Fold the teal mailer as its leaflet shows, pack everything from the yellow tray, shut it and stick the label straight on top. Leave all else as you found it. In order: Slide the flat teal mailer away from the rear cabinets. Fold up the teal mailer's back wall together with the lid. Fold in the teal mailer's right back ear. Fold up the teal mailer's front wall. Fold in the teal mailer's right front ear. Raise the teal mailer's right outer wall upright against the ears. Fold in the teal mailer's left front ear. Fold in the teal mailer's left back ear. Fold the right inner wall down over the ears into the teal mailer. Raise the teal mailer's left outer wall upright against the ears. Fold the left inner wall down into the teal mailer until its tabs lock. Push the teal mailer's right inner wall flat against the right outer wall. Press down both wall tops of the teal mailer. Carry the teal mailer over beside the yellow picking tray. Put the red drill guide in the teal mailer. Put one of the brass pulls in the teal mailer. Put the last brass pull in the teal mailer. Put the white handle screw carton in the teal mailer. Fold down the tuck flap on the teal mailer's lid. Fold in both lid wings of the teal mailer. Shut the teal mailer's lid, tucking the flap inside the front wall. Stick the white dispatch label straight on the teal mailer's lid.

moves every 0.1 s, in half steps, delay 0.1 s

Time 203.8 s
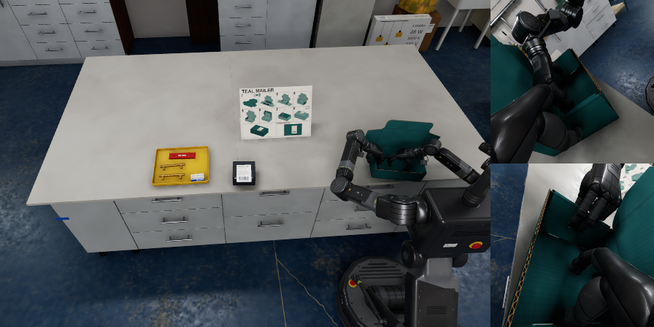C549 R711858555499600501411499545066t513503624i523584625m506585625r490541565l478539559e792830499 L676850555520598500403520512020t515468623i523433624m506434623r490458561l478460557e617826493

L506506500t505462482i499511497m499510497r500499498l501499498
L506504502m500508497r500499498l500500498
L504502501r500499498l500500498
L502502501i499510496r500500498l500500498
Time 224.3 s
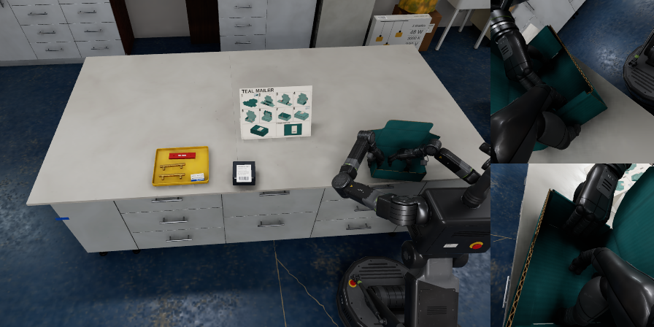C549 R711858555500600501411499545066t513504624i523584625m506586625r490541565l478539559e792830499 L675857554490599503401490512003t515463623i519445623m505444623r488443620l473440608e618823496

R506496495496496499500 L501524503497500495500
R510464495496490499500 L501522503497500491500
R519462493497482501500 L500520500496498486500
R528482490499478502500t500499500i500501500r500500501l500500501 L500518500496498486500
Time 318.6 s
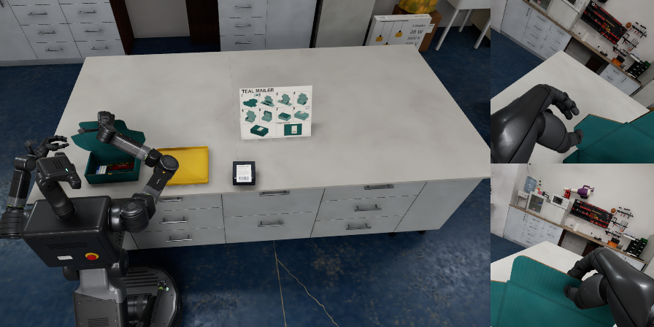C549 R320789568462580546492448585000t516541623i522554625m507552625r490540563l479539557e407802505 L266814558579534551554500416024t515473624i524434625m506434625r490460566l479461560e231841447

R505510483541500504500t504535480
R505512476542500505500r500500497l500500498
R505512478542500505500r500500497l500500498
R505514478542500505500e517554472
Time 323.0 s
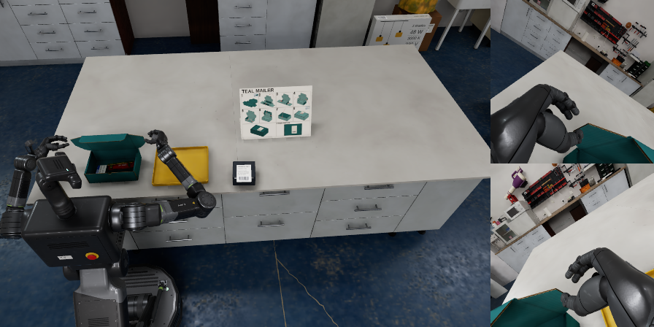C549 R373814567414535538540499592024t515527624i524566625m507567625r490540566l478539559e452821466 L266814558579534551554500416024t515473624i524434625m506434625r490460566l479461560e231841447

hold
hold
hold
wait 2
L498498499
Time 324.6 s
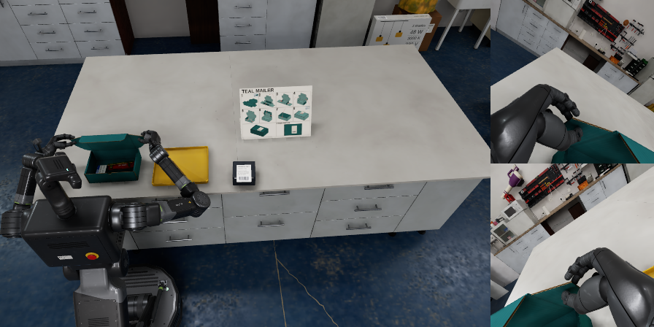C549 R363814567414534538541500591016t515531624i524562626m507562625r490540566l478539559e443827471 L276814561580535549553500415017t515469624i524437625m506438625r490460566l479461560e237842452

Rt500504500i500494500m500495500 Lt500496500i500505500m500505500
Rt500504500i500494500m500494500 Lt500496500i500505500m500505500
R501498498t500505500i500494500m500494500 Lt500496500i500505500m500505500
R499498496500502500500t500503499i499498499m499498499 L501500496500498500500t500501500i500505500m500500499
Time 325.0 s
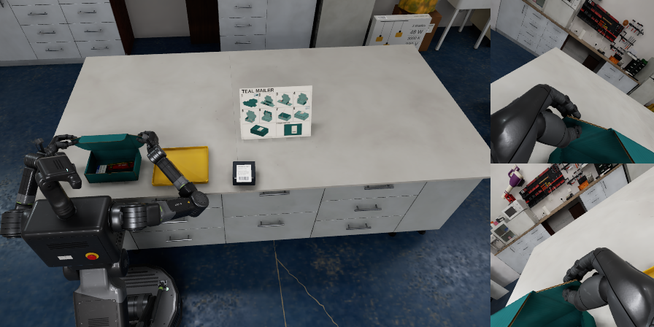C549 R361814567414534539541500591006t515535625i524555626m507557626r490540566l478539559e442828472 L278813561580534550553500415007t515465625i524443625m506443626r490460566l479461560e237843453

R497502482502510501500t501510496i499497498m499496497r500500498l501500499 L506504481501486498500t500499500i500504500m500502499
R493506468503522503500t501516494i498495497m499493495r500500497l501500497 L513508466503474497500t501492498i499502499m500505498r500500499l500500499
R488510458503532505500t502516494m499491495e457562476 L520510456506464495500t502486495i499504497m499508497r500500497l501500497
R481510454504538508500i499495498m499490495r500500497l501500497e438570478 L529510455506460495500t502483494i498505497m499511495
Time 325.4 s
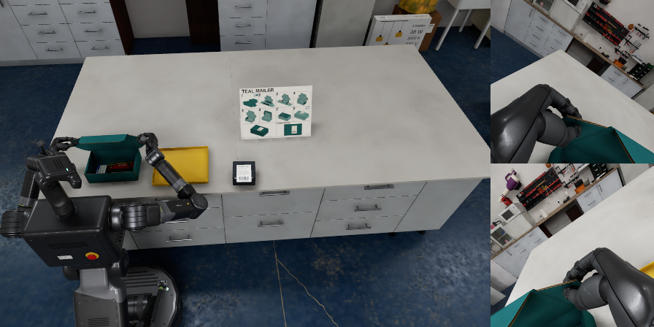C549 R361814564417533544547499588001t515538624i523551624m506557626r490540564l479539558e440832470 L278814558576533556560500420003t515464625i523448625m507443626r490460566l479461559e241846450

R469510457504540508500r500500497e417570483 L538510459504460495500m499512494r500500497
R462506461505540506500l500501498e401568488 L546508468504460495500t502488496i499506498m499513494r500500497l501500497e601542479
R453504469505540506500i499494497r500500497l500500498e390558495 L551506476506462495500i499507497e592528487
R451504474505538506500t501513495m500493497l500500498 L553504483506462495500m499510496r500500497e581520496
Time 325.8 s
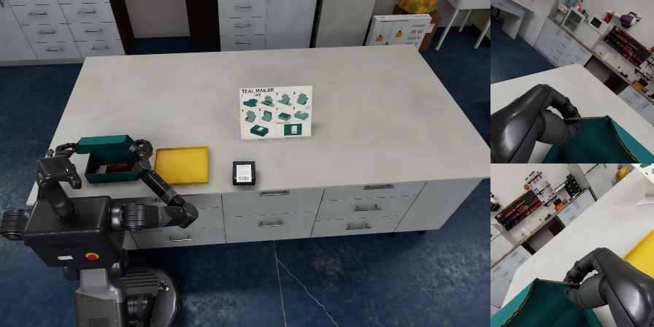C549 R357816557430529565568499573000t515540623i523552625m506555624r490540561l479539555e426845466 L283816551559529575579500439000t515460623i523448625m506444625r490460562l479461556e259857444

R451502483505534506500 L551502491506466495500t501487495m500507497r500499497l500500498e568510504
R456502488505528504500i498491497m500496498r500501498l500501498 L545502495505472497500e550504509
R464510480504518501500i498492497 L539510489504482499500i498507498r500499497l500499498e519502500
R473520473502508501500 L532520479503492499500e489504488
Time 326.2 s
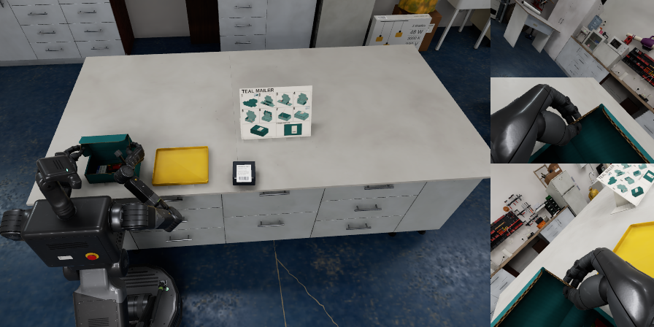C549 R351817554448525582584500554000t517539624i524554625m506554624r490540559l479540553e407852466 L290817549538525589592500460001t517461624i524445625m506445625r490459559l479461553e272859444

R484534466t498512495i497489496m500493497r500501499l500501499 L524532470t498487495i498509497m499509496r500499498e462504473
R488542465 L518540468e452504466
R493548468 L516548469498508499500t499489496i498511496m499512494r499499499l500499499e459504458
R494550473498494499500t499512496r499501499l500501500 L512550474e473506454
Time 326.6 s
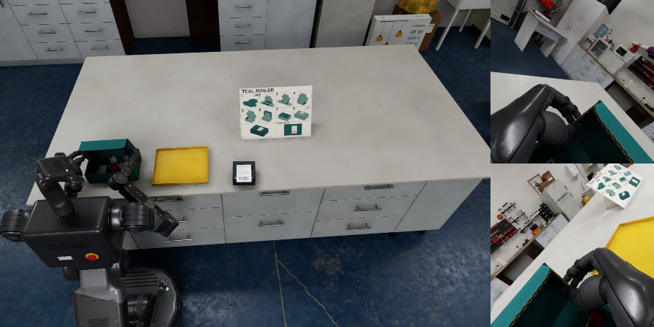C549 R349821548452523585587500549002t516539623i524557626m506556625r490541557l478541551e405855461 L292821544533523592594500466002t516460623i524443626m507443626r490459557l479460552e267860440

R496548478498492499500 L510550480497508501500
R497546484m499494498r499501499 L507546485497508501500
R500538492496488499500 L502540492496512501500
R504532495496486499500 L497532495496514501500t501487495i497511496m498510495r500499499l500499500
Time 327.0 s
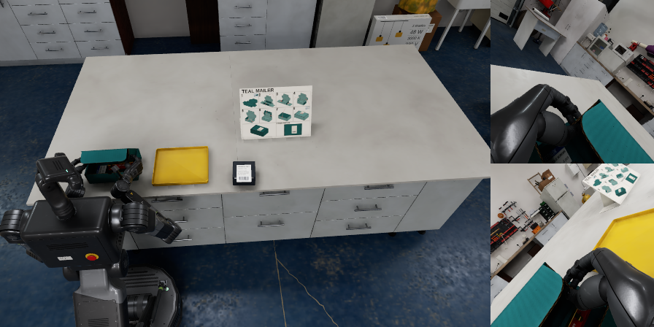C549 R350830543451522584586500550002t514538624i524556626m506555625r490542556l478542551e409858453 L293830538535523591593501464003t515462624i524443626m508444626r490458556l478459551e263861431

R503522499496488499500t502514495i497488495r500501500 L498522499496512501500t502486495i497512495
R499514502497490497500 L501514503496510501500
L503508503
Rt504515495i498488495
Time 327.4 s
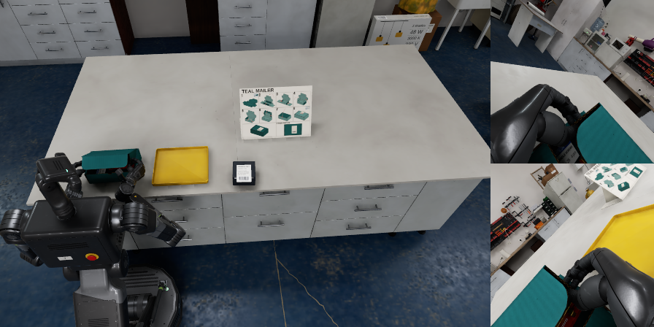C549 R351834542447523581584500555002t513538624i523555625m506555625r490543556l478542551e414857450 L292834537539524589591500459003t513462624i523445625m507445625r490457556l478458551e259860427

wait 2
Lt502492498i499506498m499504498
Lt499500500i500501500m500501500
Lt500501500i500499500m500499500
Lt500501500i500498500m500498500
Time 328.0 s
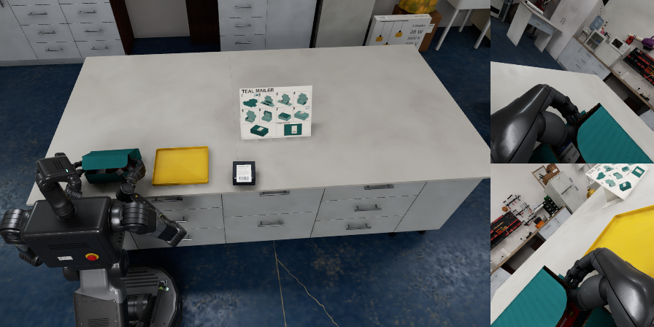C549 R352834542446524581583499556002t514538624i523555625m506555625r490543556l478542551e415857450 L291834537540524588591500458004t513463624i524445625m507445625r490457556l478458551e258860427

Lt500502500m500497500
L503504505t500503500i499498500m500497500
Lt501504500i499496500m500495500r500501504l501502502
R493504502t505515495i497487495m500495498 Li499496499l500501503
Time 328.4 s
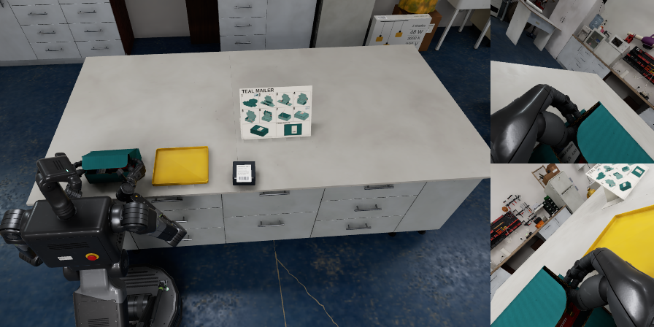C549 R352834542446524581583499556002t514538624i523554625m506554625r490543556l478542551e415857450 L292834537541525588591500458009t513466624i524441626m507442625r490457556l478458551e258860427

Li500496499r500502507l501502505
Lt501501500m499499500r500501504l500501503
L497498501500506500500
L493492502503516499500i500501500r500500502l500500502
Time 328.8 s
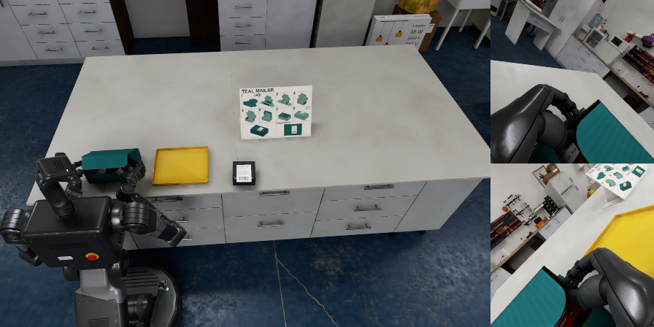C549 R352834542446524581583499556002t515538624i523554625m506554625r490543556l478542551e415857450 L292834537542525587590500457017t514468624i523436625m507438625r490459562l478460556e258860427

R493504502498498499500 L489488501503524497500r500500502e434476498
L487486500503528497500i500502501r500500502e423468499
Ri498486494m500496498 L491484495503530499500r500500502l501500502e418462495
L495480482502532501500e413454490
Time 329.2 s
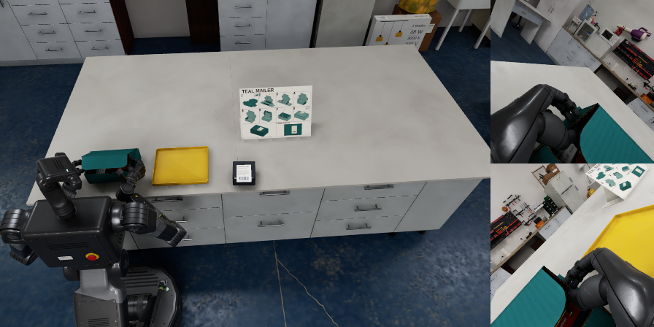C549 R351834542446524581583499556002t515538624i523554625m506554625r490543556l478542551e414857450 L291833537553523581584500445017t515469624i523437625m506438625r490459564l478460558e247856426

L490482478497534501500t500506500i500494500m500494500
R496502501 L478488483492534506500t500512500i500487499m500488500r500500501
L448494486488528513500t500516500i500482499m500484500
L415500478483520520500t500516500i500484500m500484500
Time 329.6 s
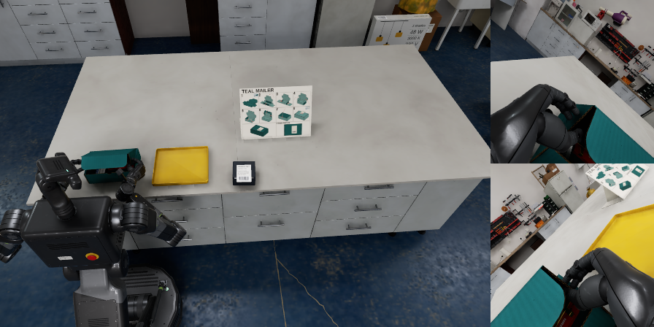C549 R351834542446524581583500556001t516537624i525554625m506554625r490543556l478542551e414857450 L290830533569525567570500428027t515474624i523432626m506432625r490459566l479460559e229845425

L416496474481516528500t500501500i500502500m501500500e386352477
L448482486482514532500t500501500i500502500m500499500
L483468501485514535500t500503500i500499500m500498500
Rt502515495m500498499 L503460511488514538500
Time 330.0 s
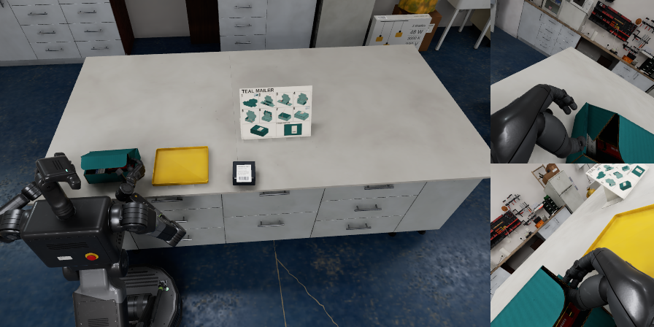C549 R351834542446524581583500556001t516537624i525554625m506554625r490543556l478542551e414857450 L276829529571544555560502420045t515483624i524423625m507423625r490459566l479460559e208820423

L508458513489516541500
L513458512490516539500
L517458514488514538500
L529458515488514538500
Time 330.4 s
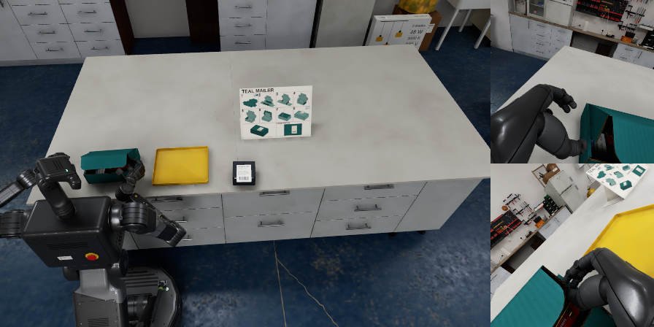C549 R351834542446524580583500556001t516537624i525554625m507554625r490543556l478542551e414857450 L276822531562565544550510414056t515489624i524418626m506418625r490459566l479460559e205810433

L545458518490514539500
L564456518490516539500
L581460517490516539500
L593468517488514538500
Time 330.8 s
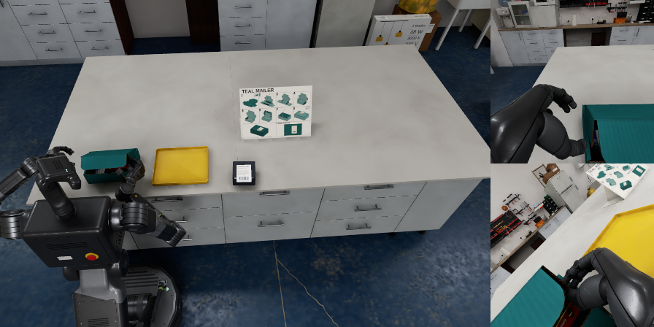C549 R351834542446524580583500556001t516537624i525554625m507554625r490543556l478542551e414857450 L283815533547582533538515409056t515489624i524418626m506418625r490459566l479460559e211811452

L607482515489514536500e593478630
L617492516491512535500e605472621
L626500514492512533500e616468610
L628504513492512533500
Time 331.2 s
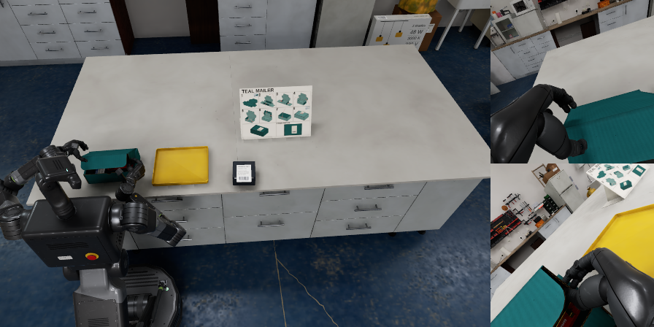C549 R351834542446524580583500556001t516537624i525554625m507554625r490543556l478542551e414857450 L302811536527593523525516405056t515489624i524418626m506418625r490459566l479460559e229807477

L618506510490512531500
L603512507489512528500
L583518503488510524500
L566524498488508519500e569478528
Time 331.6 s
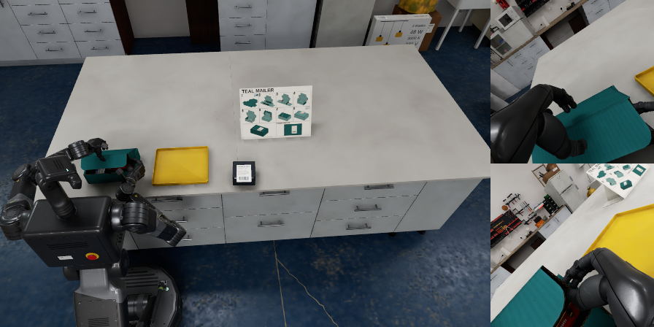C549 R351834542446524580583500556001t516537624i525554625m507554625r490543556l478542551e414857450 L325813538508598515514514402056t515489624i524418626m506418625r490459566l479460559e253801493

L543526497490506512500e539476516
L520524498e515482507
Rm500499500 L504516499e496490501
L498508499e494498498
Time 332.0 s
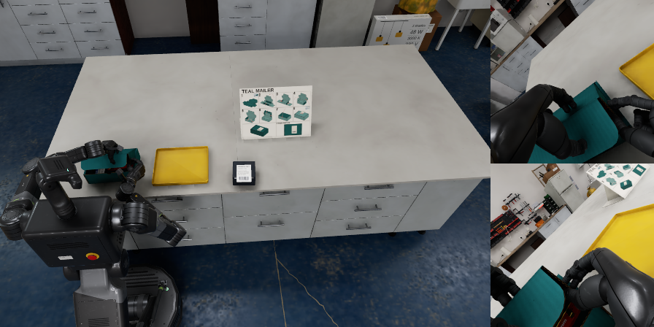C549 R351834542446524580583500556001t516537624i525553625m507554625r490543556l478542551e414857450 L334818537499600509508509401056t515489624i524418626m506418625r490459566l479460559e263797497

hold
hold
Lt501499500
Rt502512496i496490496
